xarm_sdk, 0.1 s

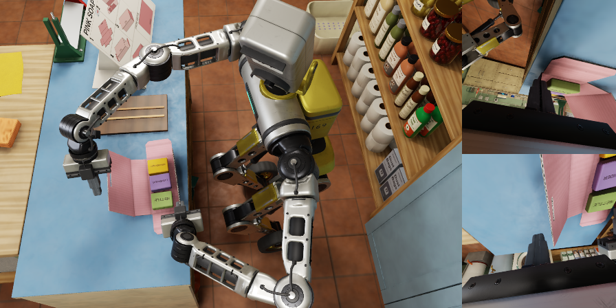R 575 96 116, 4 42 -91, -100 6 -2, 0. L 359 163 29, -4 -77 -64, 100 -5 1, 1. Base. Camera 340 567 1121, -14 -44 -89, -97 24 3
right.set_servo_cartesian([574.7, 95.5, 115.9, -178.6, 25.0, -92.6])
right.set_gripper_position(0)
left.set_servo_cartesian([358.5, 162.9, 29.2, 179.5, 50.1, 86.7])
left.set_gripper_position(11)
base.move(0.0, 0.0, 0.0)

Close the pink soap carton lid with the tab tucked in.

right.set_servo_cartesian([579.6, 95.5, 81.4, -178.0, 24.9, -92.6])
left.set_servo_cartesian([358.5, 162.9, 26.3, 179.9, 50.1, 87.2])
left.set_gripper_position(0)
base.move(-0.1, 0.1, 0.0)
